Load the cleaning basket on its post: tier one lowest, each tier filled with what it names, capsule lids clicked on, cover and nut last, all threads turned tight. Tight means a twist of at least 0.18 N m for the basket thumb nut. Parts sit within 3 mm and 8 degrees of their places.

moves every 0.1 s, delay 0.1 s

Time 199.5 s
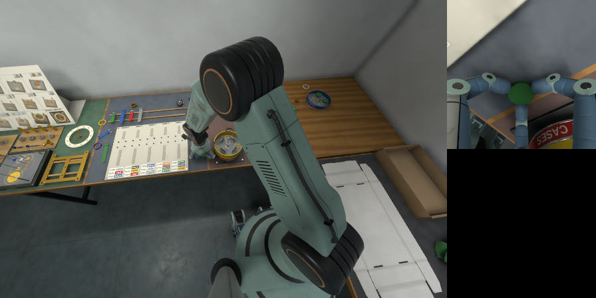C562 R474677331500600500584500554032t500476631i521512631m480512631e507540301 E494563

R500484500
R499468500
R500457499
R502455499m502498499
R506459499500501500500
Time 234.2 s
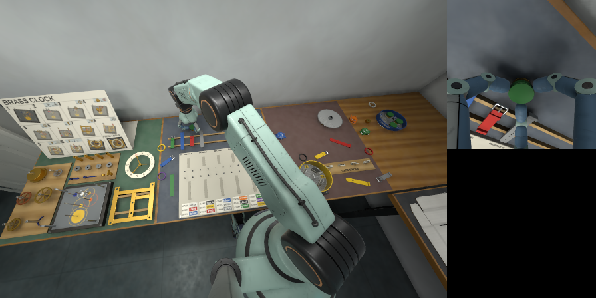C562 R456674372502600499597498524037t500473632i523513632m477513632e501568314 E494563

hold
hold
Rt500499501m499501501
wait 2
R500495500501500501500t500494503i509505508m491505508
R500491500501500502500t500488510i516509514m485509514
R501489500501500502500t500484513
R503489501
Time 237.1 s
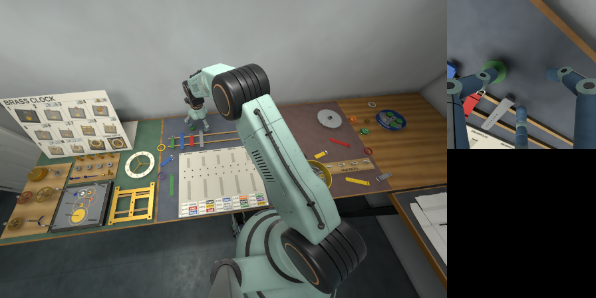C562 R466670375495600500597505524076t500455645i540523646m460523647e508560316 E494563

hold
hold
R500513500t500499503
R500507500
R500501500t500499503
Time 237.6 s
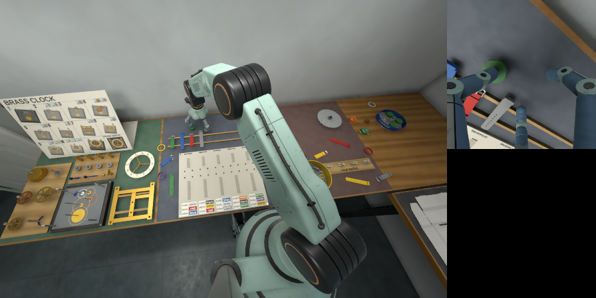C562 R466670375494600499597506525076t500454646i540523646m460523647e509560316 E494563

R499495500t500504498i495497496m505497496
R497493500501499496500t500510492i490494489m510494489
R495492500501496497500t500512487i493496493m510494489
R491495500501488499500t500507491i496498494m504498494
R487499500500479499500t500502496i498499496m501499497
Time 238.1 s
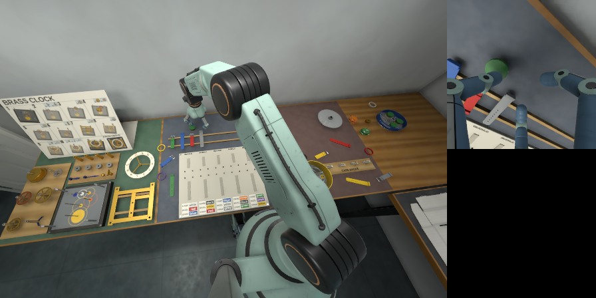C562 R466667375499600500596501527055t500464640i531518638m470517637e508559314 E494563

R486501501500474499500
R486501501500473500500t500500499
R487500501500473500500t500501499
R486500501500473500500t500500502i496498498m504498498
R486501500500476500500t500499502i499500500m500500499
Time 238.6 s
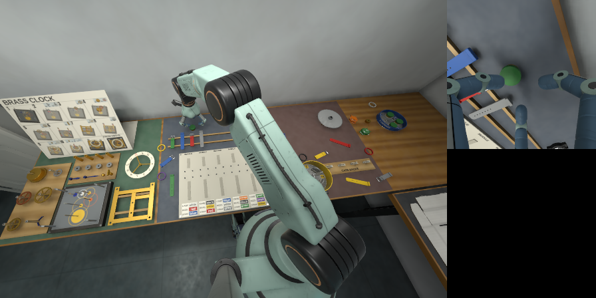C562 R459667375500600500574500567051t500466635i529517634m471516634e504563314 E494563

R487500501500480500500t500501500i499499500m501500500
R493500500500488500500t500501497i502501501m498501501
R498500500
hold
hold
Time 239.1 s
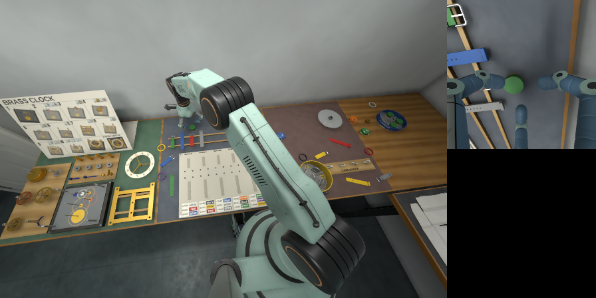C562 R454667375500600500551500586050t500467634i529517634m471516634e502567313 E494563

R500508501
R500515501
R500518500
R500515500
R500512500
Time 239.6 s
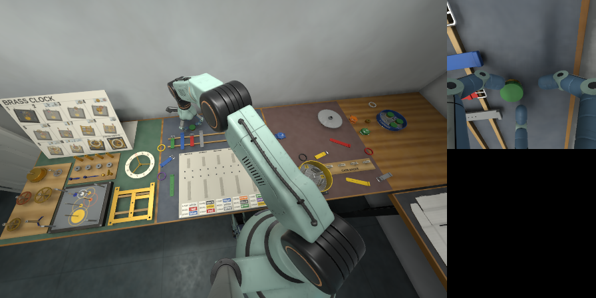C562 R454672375500600500552500586050t500467634i529517634m471516634e501570314 E494563

R500509500
hold
hold
Rt500505498i496498498m504498498
hold
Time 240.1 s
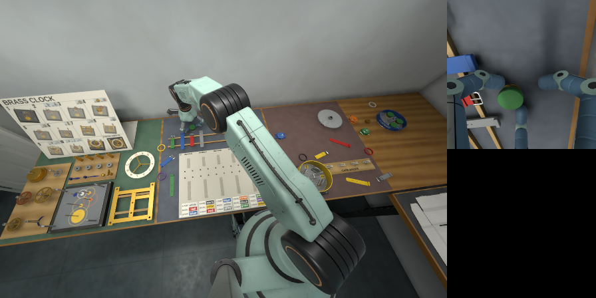C562 R454675375500600500552500586050t500467634i529517634m471516634e501572315 E494563

Rt500504499i496498499m504498499
Ri496498500m504498500
hold
Rt500499500i497498500m503498500
Rt500502499i495497498m505497498
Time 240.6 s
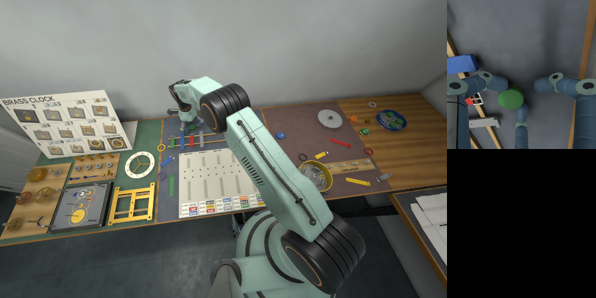C562 R454675375500600500552500586039t500471633i523514633m477514633e501572315 E494563

hold
hold
Rt500503499m502497499
Rt500502499
Rm501497499
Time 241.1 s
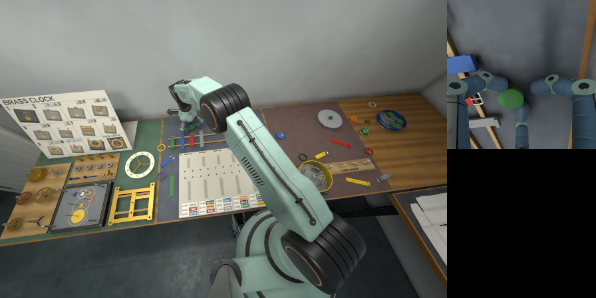C562 R454675375500600500552500586034t500472632i519511631m479513632e501572315 E494563

Rt500501500i500500501
R500499500i501500501m501497500
R500493500
R500485500
R500479500t500501499m501498499
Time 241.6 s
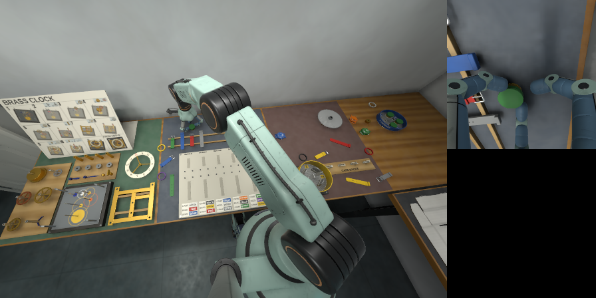C562 R454673375500600500552500586035t500471633i519511632m478513633e501571315 E494563

R500478500
R500486500
Rt500503499m502498499
R500500500i499500500m502497499
hold
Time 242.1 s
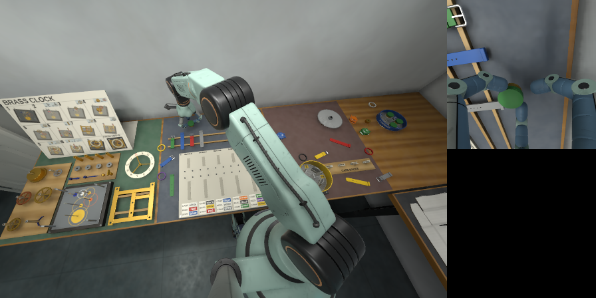C562 R454666375500600500552500586035t500471633i519511632m478513633e502566313 E494563

Rt500502500
Rt500501500
Ri501500500m502498499
Rm501498499
B500498500
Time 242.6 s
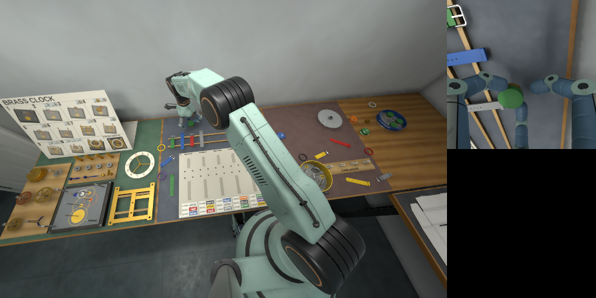C562 R454666375500600500552500586034t500471633i519511632m478513633e502566313 E494563

Rt500501499 B500496500
B500494500
B500493500
B500492500
B500491500
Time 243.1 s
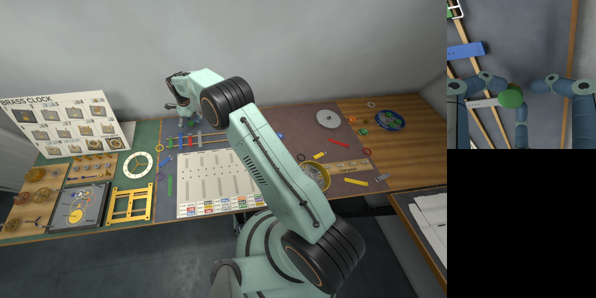C562 R454666375500600500552500586035t500471633i519511632m478513633e501566313 E494563

Rt500503499m502498499 B500490500
Ri499500500m502497499 B500490500
Rt500502499 B500490500
B500490500
B500490500
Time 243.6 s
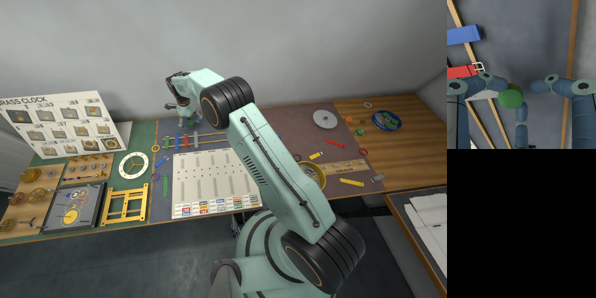C562 R454666375500600500552500586034t500471633i519511632m478513633e501566313 E494563

Ri501500500m501498499 B499491500
Rt500501500 B499492500
B500493500
B500495500
B500496500
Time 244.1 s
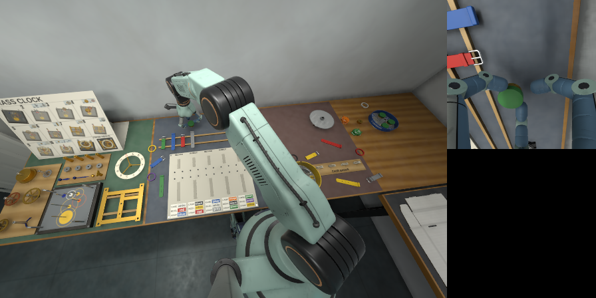C562 R454666375500600500552500586035t500471633i519511632m478513633e501566314 E494563

hold
B500499500
B500497500
B500494500
B500490500
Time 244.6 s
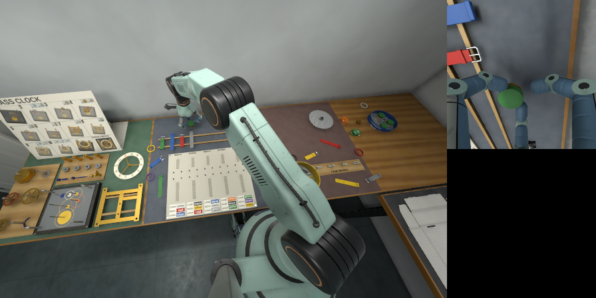C562 R454666375500600500552500586035t500471633i519511632m478513633e502566313 E494563

B500485500
B500481500
B500478500
B500475500
B499472500
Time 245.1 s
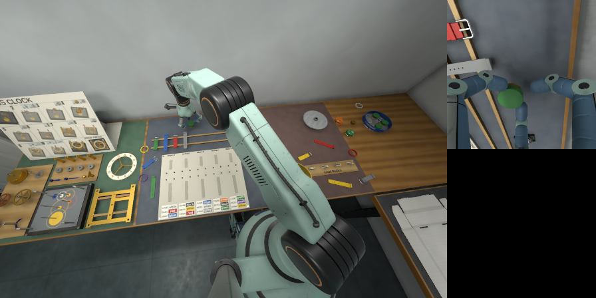C562 R454666375500600500552500586035t500471633i519511632m478513633e501566313 E494563

B499469500
B500467500
B500465500
B500464500
B499463500
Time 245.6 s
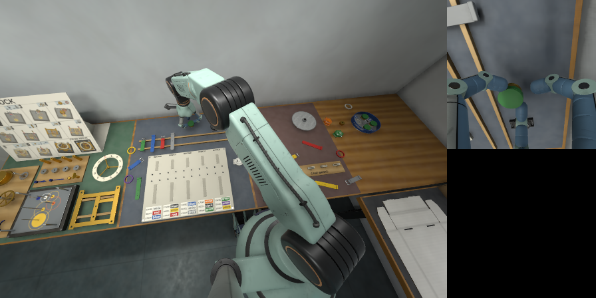C563 R454666375500600500552500586035t500471633i519511632m478513633e500566313 E494563

B499462500
B499461500
B500462500
B500463500
B500464500
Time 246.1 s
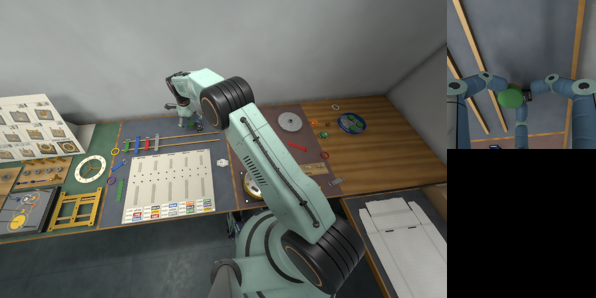C562 R454666375500600500552500586035t500471633i519511632m478513633e499567313 E494563

B499466500
B499468500
B500470499
R499500500 B500473499
B500476500
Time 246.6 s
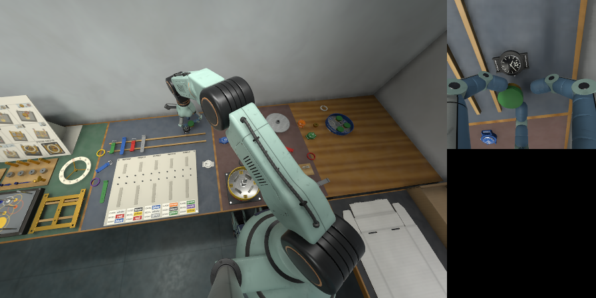C562 R454666375500600500552500586035t500471633i519511632m478513633e500566313 E494563

B500480501
B500483500
B499487500
B499491500
B500495500
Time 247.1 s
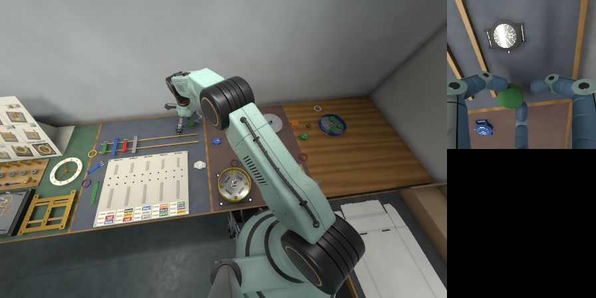C563 R454666375500600500552500586035t500471633i519511632m478513633e501566313 E494563

hold
hold
hold
hold
hold
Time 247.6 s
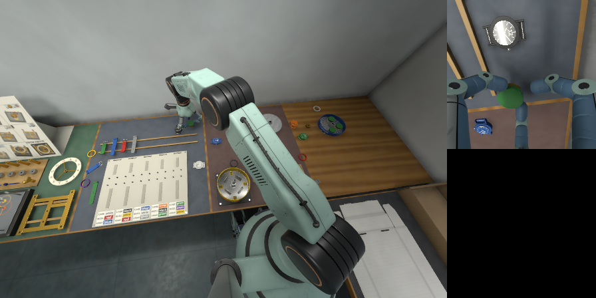C562 R454666375500600500552500586035t500471633i519511632m478513633e502566313 E494563

hold
R508498500500499500500
R518495500
R532492501500497500500
R543491501500496500500
R550492501500495500500
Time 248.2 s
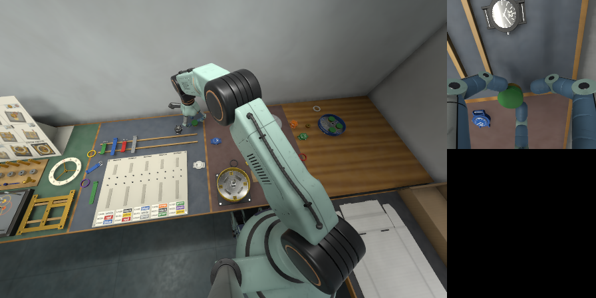C562 R461664376500600500550500587035t500471633i519511632m478513633e506560314 E494563

R554493501500495500500
R554495501500494499500
R555496502500493499500
R555497502499493499500
R555498501499493499500
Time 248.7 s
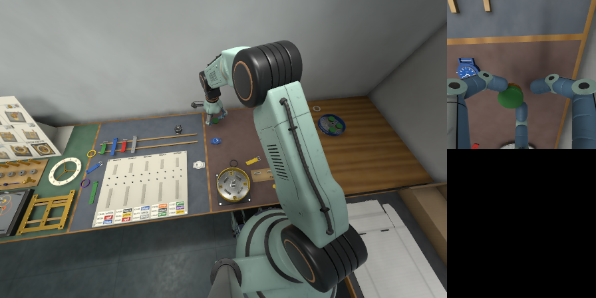C562 R490661377500600501540500592035t500471633i519511632m478513633e521547314 E494563

R555498501500493500500
R554498502500493500500
R555498502500493499500
R555499501500492499500
R555499501500492499500
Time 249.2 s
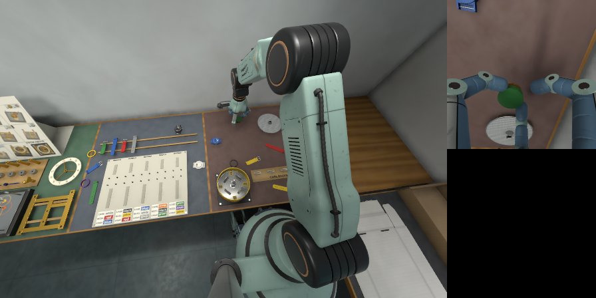C562 R520660377499600500527500596035t500471633i519511632m478513633e536540314 E494563

R555498502500492499500
R555498502500492499500
R554500501500492499500
R554501501500492499500
R555502501500492500500
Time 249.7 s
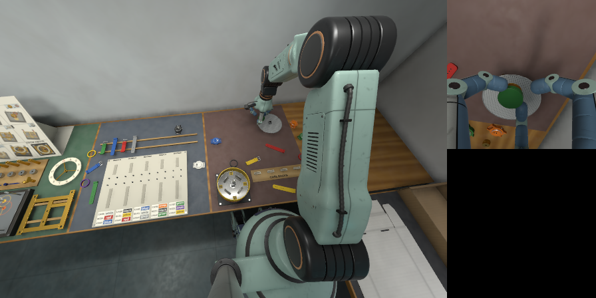C562 R550659378500600500512500599035t500471633i519511632m478513633e550538314 E494563

R554502501500492500500
R554502501500492499500
R555501501500493499500
R556502501500493499500
R555502501500493499500
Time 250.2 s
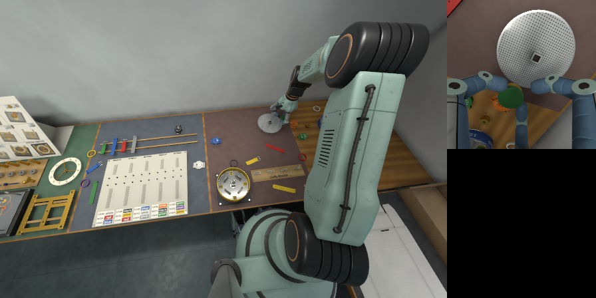C562 R580660379499600500497500600035t500471633i519511632m478513633e565541315 E494563

R555502502500493499500
R554502502500493499500
R554503501500494499500
R554504501500494500500
R554505501500494500500
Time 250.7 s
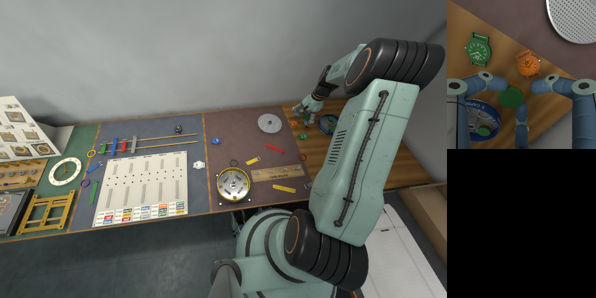C562 R609661380500600500484500599035t500471633i519511632m478513633e580548316 E494563

R554507501500495499500
R551509501500496499500
R540509501
R529508500
R515505500
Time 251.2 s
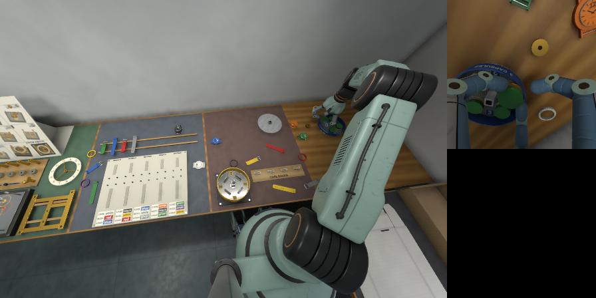C562 R636665381499600499476500597035t500471633i519511632m478513633e595562317 E494563

hold
hold
hold
hold
R500507501497500490500
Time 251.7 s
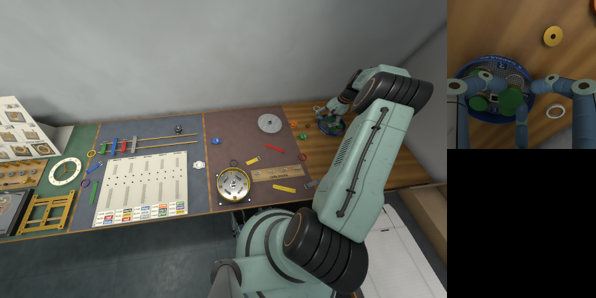C562 R640667381500600500476500597035t500471633i519511632m478513633e597565317 E494563

R500514503494500482500
R498515504494500482500
R499513502496500487500
R500509500498500493500
R500507500
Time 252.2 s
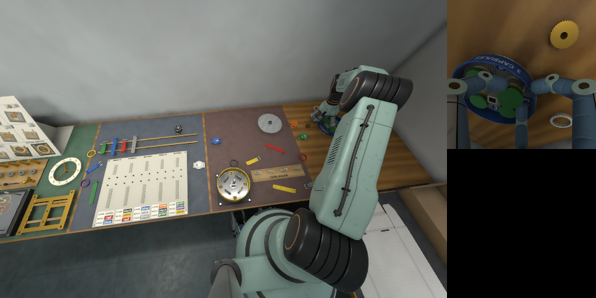C563 R641672381523597492477513597035t500471633i519511632m478513633e591567321 E494563

R498504501
R496502501500500501500
R497500501502500505500
R500500500503500509500
R502500500503500511500
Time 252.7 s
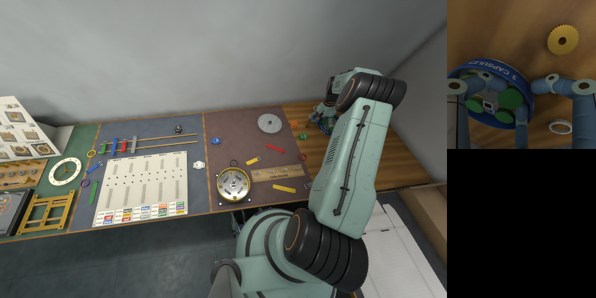C562 R640674382522597493477512597035t500471633i520511632m478513633e591568321 E494563

R503501499503500511500
R502501500503500508500
R502501499502500506500m501499499
Rt500501500m500499500
Rt500499500i501501500m499500500
